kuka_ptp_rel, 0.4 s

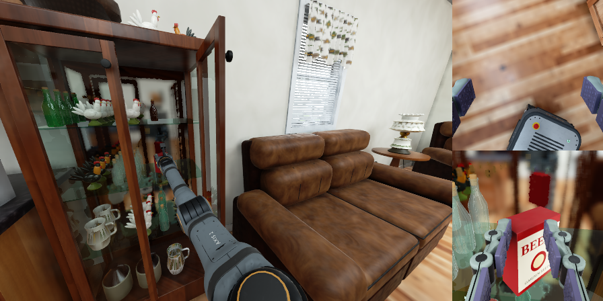R joints 72 40 26 -2 -13 -166, 734 -744 993, 78 -63 -1, -63 -78 0, 35. L joints 32 127 134 113 -75 -116, 385 329 1002, 45 17 -88, 44 -89 6, 106. Torso joints 482. Camera 86 -88 1265, 33 -90 -27, -94 -35 0

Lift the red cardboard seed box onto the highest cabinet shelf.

R: PTP_REL {A1 -2.66, A2 0.87, A3 3.78, A4 1.94, A5 -1.73, A6 -0.03}
L: PTP_REL {A1 0.07, A2 -0.16, A3 0.01, A4 -0.09, A5 -0.14, A6 0.04}
